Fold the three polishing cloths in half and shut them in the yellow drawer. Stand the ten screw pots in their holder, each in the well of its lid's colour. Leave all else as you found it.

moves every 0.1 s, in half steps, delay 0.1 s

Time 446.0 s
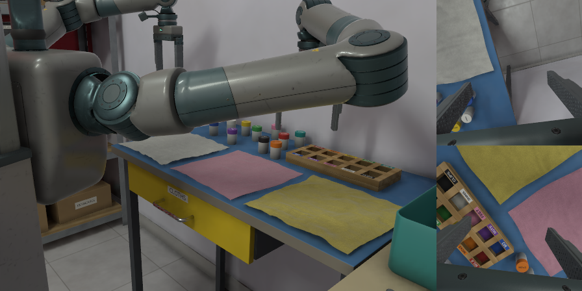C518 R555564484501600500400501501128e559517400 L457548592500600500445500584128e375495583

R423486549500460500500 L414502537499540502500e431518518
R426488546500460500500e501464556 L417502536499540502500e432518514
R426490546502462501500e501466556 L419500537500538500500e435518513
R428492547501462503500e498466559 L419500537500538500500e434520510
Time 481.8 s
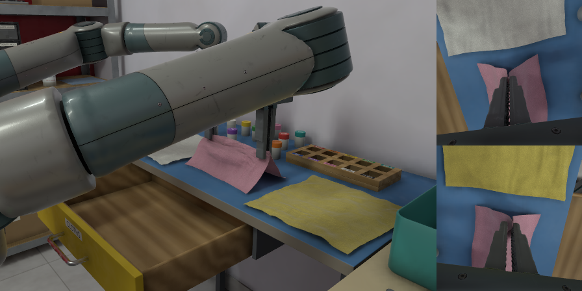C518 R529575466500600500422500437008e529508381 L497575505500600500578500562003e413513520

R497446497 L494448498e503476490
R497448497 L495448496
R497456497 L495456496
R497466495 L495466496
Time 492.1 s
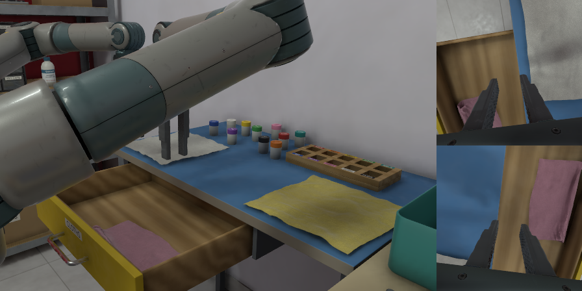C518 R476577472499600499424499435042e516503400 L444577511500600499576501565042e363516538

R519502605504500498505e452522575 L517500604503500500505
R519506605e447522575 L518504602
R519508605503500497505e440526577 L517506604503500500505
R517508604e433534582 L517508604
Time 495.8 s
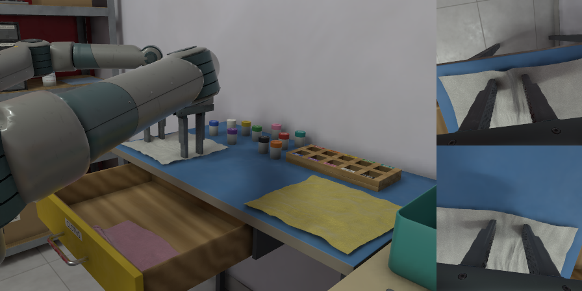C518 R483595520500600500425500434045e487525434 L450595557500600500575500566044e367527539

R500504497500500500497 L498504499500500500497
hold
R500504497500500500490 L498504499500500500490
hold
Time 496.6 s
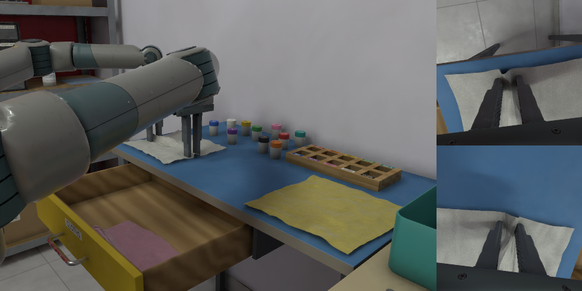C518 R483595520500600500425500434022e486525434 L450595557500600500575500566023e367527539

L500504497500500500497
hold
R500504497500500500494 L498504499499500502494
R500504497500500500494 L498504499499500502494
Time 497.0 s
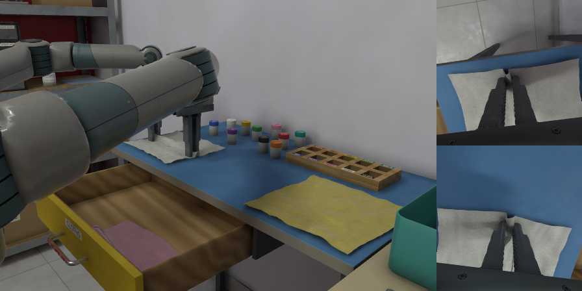C518 R483595520500600500425500434013e486525434 L450595557500600500575500566012e366527539

R500504497500500500495 L498504499500500500495
R500504497500500500495
R498504496
hold
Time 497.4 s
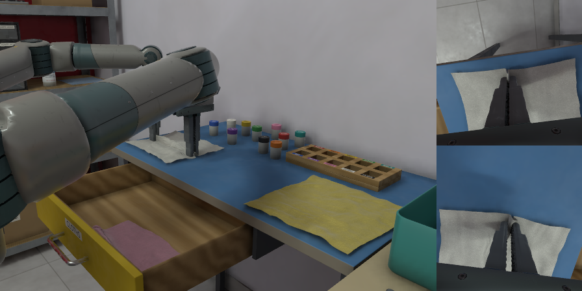C518 R483595520500600500424500434007e486525434 L450595557500600500575500566002e366527539

hold
hold
R498502496 L498502499
R498494496 L498496499
R498484496 L498484499
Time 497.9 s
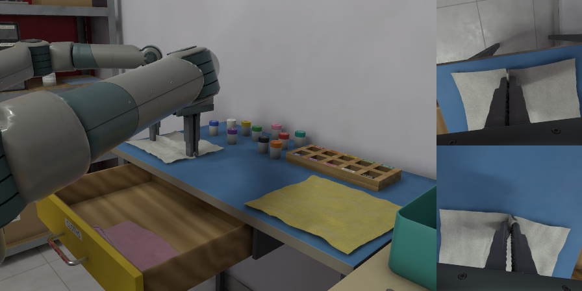C518 R483595520500600500424500434006e487525434 L450595557500600500575500566002e366527539

R498472496 L498468499
R498458493e487478502 L500454497
R500446494 L498446496
R500444494 L498444496
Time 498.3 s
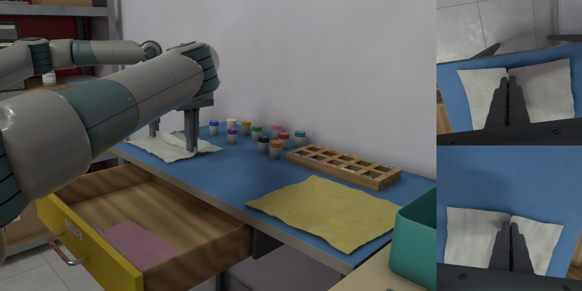C518 R483590520500600500425500434002e486523434 L450590557500600500575500566002e366525539

R498448496 L500444497
R500448497 L498446499
R500446497 L498446499
R500446494 L500446497
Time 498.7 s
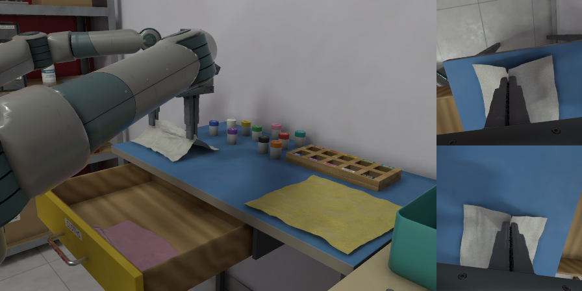C518 R483581520500600500425500434002e484518434 L450581557500600500575500566002e367521538

R500446494 L500446497e514472493
R500448494 L500446497
R500448494 L500446497
R500448494 L497448497
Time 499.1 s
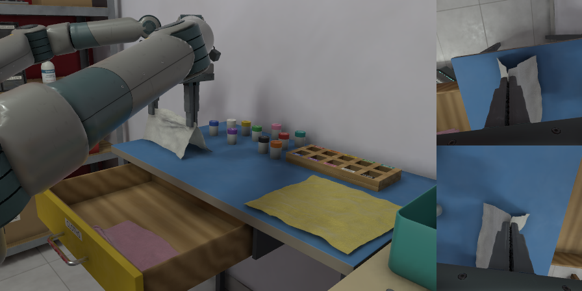C518 R483571519500600500425500434002e482514434 L450571557500600500575500566002e367517537

R500456494 L497456497
R500466494 L498466499
R500480494 L500478497
R500490494
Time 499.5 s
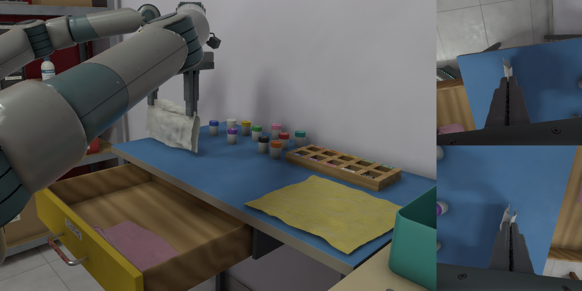C518 R483564519500600500425500434002e478510435 L450564557500600500575500566002e368513536

hold
hold
hold
hold
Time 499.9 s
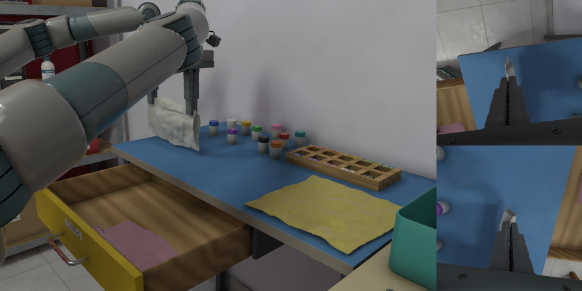C518 R483564519500600500425500434002e478510435 L450564557500600500575500566002e368513536

hold
R502500491
hold
hold
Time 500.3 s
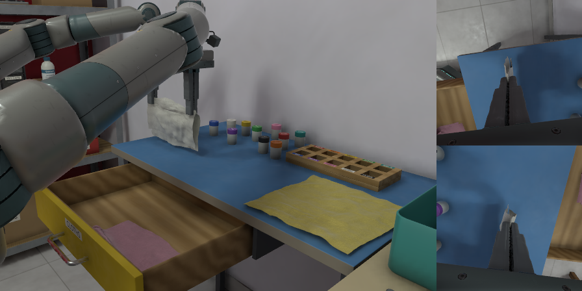C518 R483564519500600500425500434002e478510435 L450564557500600500575500566002e368513536

R501498493
hold
hold
hold
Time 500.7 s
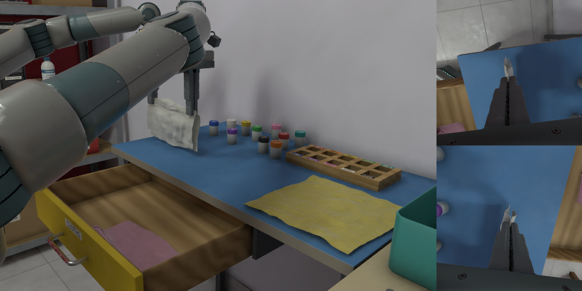C518 R483564519500600500425500434002e479510434 L450564557500600500575500566002e368513536

hold
hold
R496498486e508494491 L495498490
R491498474e527486481 L488498480
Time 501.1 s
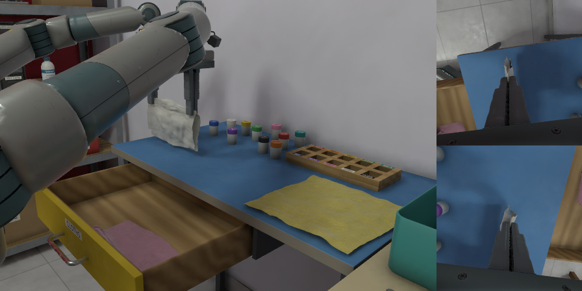C518 R483564519500600500425500434002e479510434 L450564557500600500575500566002e368513536

R485498459e547478466 L483496465
R480496446 L478494452
R473494433 L472494437
R469494422 L466494426
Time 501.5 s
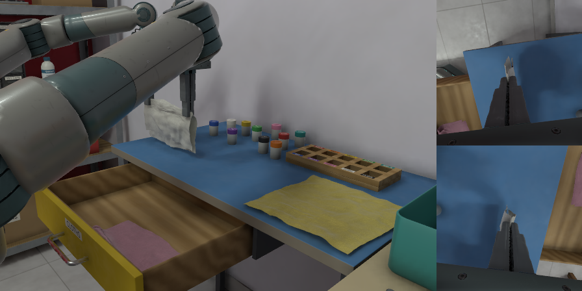C518 R480564511500600500425500434002e490504426 L447564550501600500575499566002e364513537

R465496415 L461494419
R464494412e555476444 L461494417499500502500e467496498
R464496412e545476447 L461494417e470492498
R464494412e541476448 L462496415
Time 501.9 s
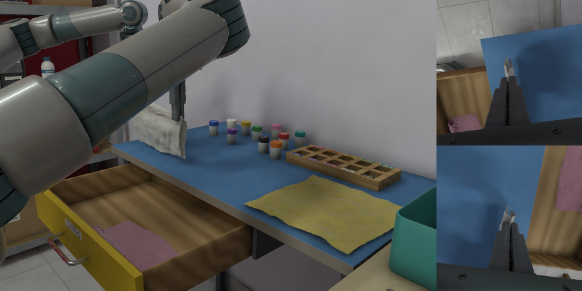C518 R474563499500600501425501434002e498501418 L441563538501600500575499566002e358513537

R464496412e537480453 L461496417
R463496414e533480455 L461496417
R460500414 L459498418499502502500
R459502415 L458500420
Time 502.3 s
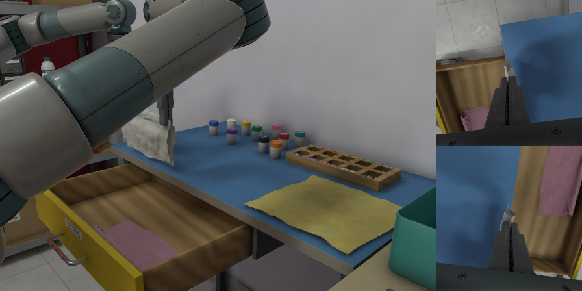C518 R468563485500600501425501434002e505496409 L435563523501600500575499566002e353511537

R459506418 L457504421
R458510423 L454510424
R457516427e512490476 L453516429
R456520431 L451520435
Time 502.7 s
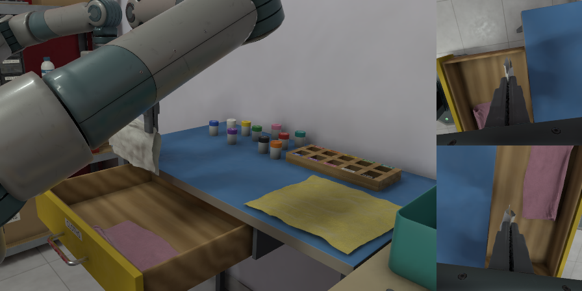C518 R461564472500600501425501434002e510494402 L428564510501600500576499565002e349511536

R455524436 L451524440
R452528439 L450528442e476506498
R453532441 L450532444
R453536444 L450534447
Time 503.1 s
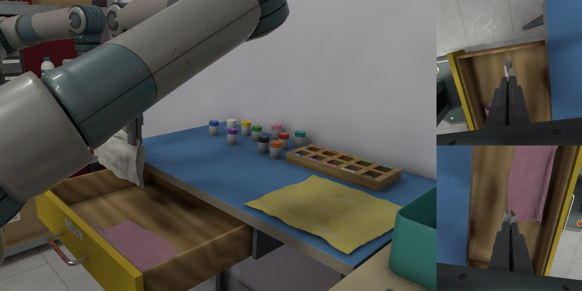C518 R453569461500600501425500434002e511492400 L420569500501600500576500565002e344513536

R456540450 L454538453
R462546455e498508512 L458544459
R472550465e498512514 L469550468
R481552473 L478552476
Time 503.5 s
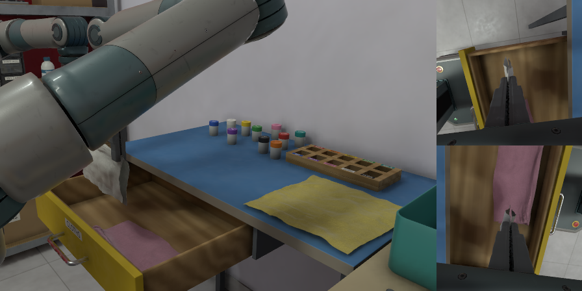C518 R445576453500600500425500434002e510493401 L412576492501600500576500565002e341515536

R489552482 L486552486
R492552488 L489552491
R496548492 L492546494
R498542493 L495540496
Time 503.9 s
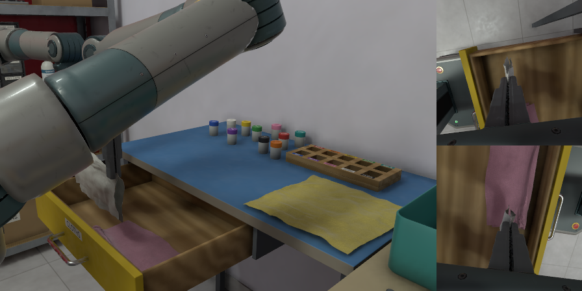C518 R443586451500600500425500434002e511498404 L410586490500600499576500565002e340520538

R498534493 L495530496
R498524493 L496524499
hold
hold
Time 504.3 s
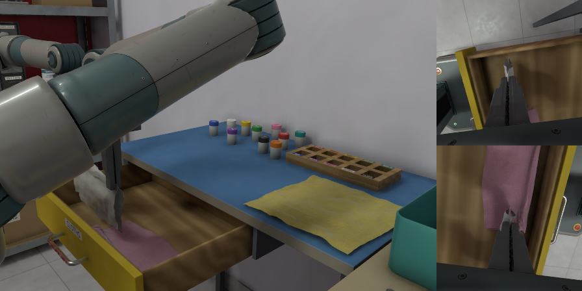C518 R443591451500600500425500434002e511501406 L410591489500600499576500565002e340523538

R501502496 L498500499
hold
hold
R503508497 L500506500
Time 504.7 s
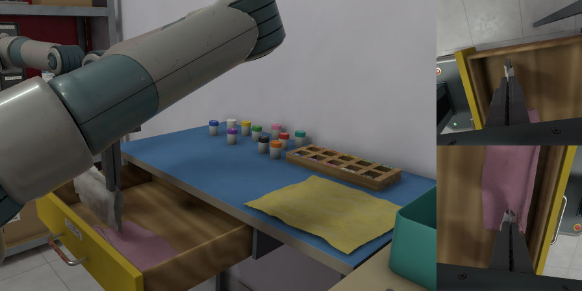C518 R443591451500600500425500434002e511501406 L410592489500600499576500565002e340523538

R506516500 L502514501
R513526506 L511524509
R522530514 L519528518
R530528520 L526528525e516510503
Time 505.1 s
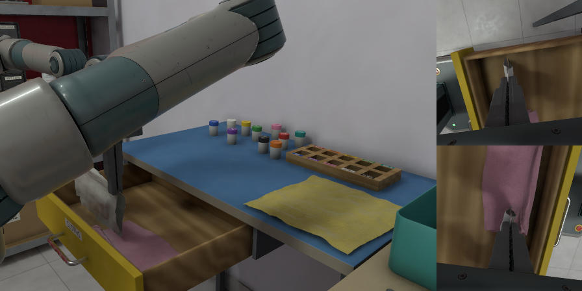C518 R444594452500600500425500434002e511503406 L411594490500600499576500565002e341524538

R533526523 L529526527
R535526524e508520499 L532524527
R535526524 L532526527
R535528524 L530528526
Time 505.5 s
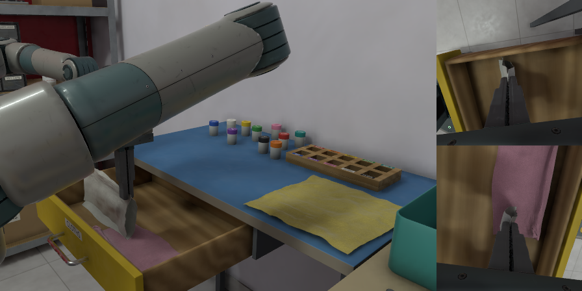C518 R449599456499600500425500434002e513507406 L416599495500600499576501565002e344526539

R533530523 L529528527
R532532522 L529530525
R532532522 L528532526
R532532522 L529532525
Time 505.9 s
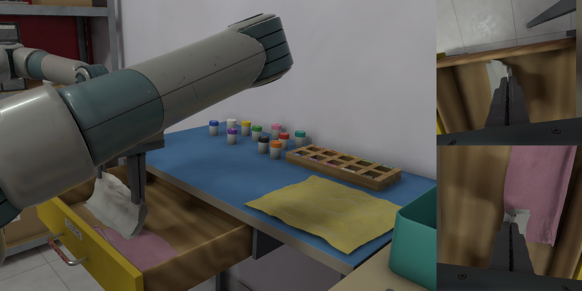C518 R455605461500600500425500434002e515512406 L422605500500600499576501565002e348530540

R532534522 L527534523
R530534520 L527534523
R529536519 L525536524
R529536519 L525534524
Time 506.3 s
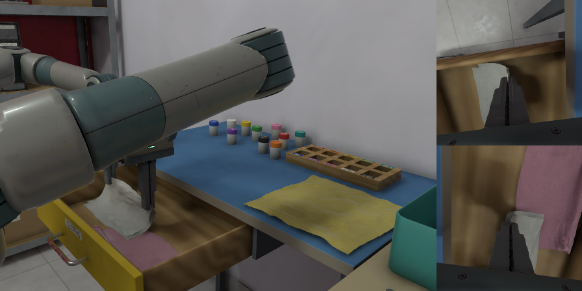C518 R460612466499600500425499434002e516518407 L427612504500600499576501565002e351533540

R529536519 L524534521
R527534518e500522506 L524532521e524510502
R525530516 L521530518
R521524512 L517524517
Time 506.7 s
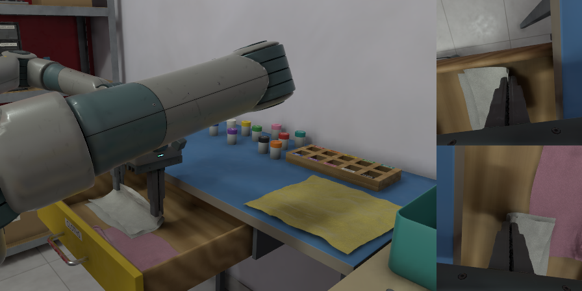C518 R464617469500600500425499434002e517521408 L431617507500600499576501565002e354535540

R516518509 L512516513
R510510503 L506508508
R507504501 L503502503
hold
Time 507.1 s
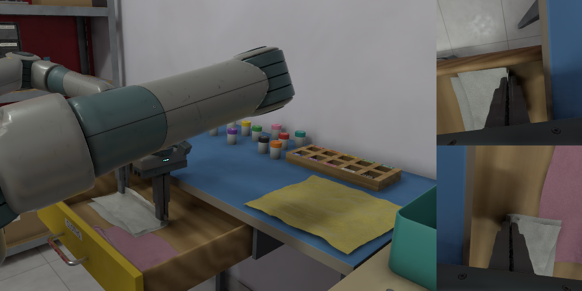C518 R467620471499600500425500434002e517524408 L434620509500600499576500565002e356536540

hold
hold
R503498497500502500528 L497498500502500501528
hold
hold
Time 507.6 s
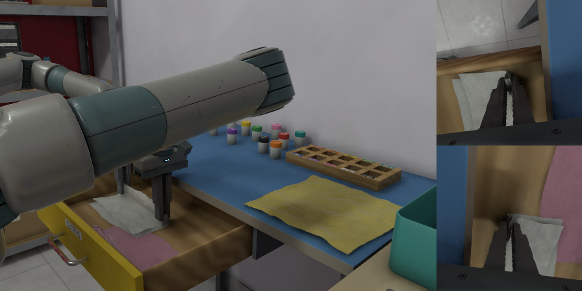C518 R467620471499600500424500435030e517524408 L434620510500600500576500565030e356536540

hold
R498498499
hold
hold
hold
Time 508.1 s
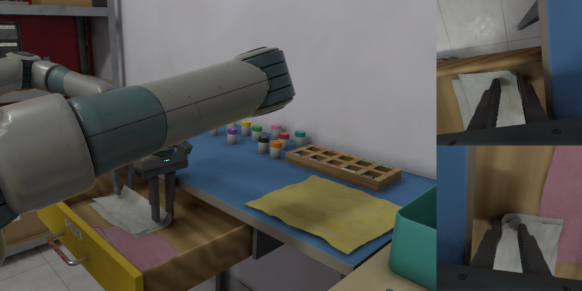C518 R467620471500600500424500435030e517524408 L433620510500600500576500565030e356536540

hold
hold
R500498500
hold
hold
R498498499
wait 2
R500488497 L501490498
R500478497 L501478498
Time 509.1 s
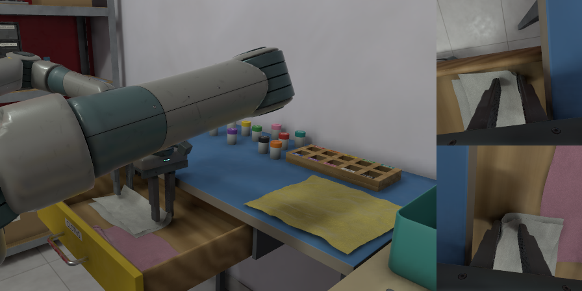C518 R467620471500600500424500435030e517524408 L433620510500600500576500565030e356536540

R500462497 L503462500
R500450497 L501450498
R501436496 L503436497
R504426493 L505424494
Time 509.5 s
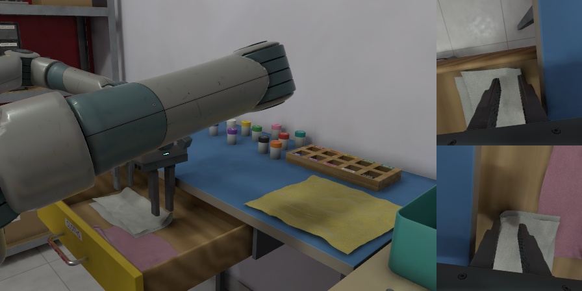C518 R467614471500600500424500435030e517519407 L434614510500600500576500565030e356533540

R506410490e498444480 L506410490
R509400487 L509400487e507448495
R510392485 L510392482
R514392480 L514392480
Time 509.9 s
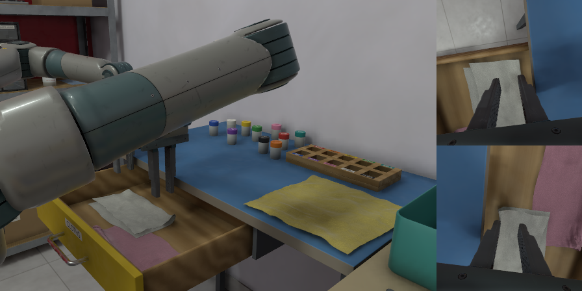C518 R468598470500600500424500435030e517509402 L435598509500600500576500565030e357524539

R532402472 L533400470
R554414462 L554414462
R580440449 L581438451e596456482
R600464441 L602462442e614462476
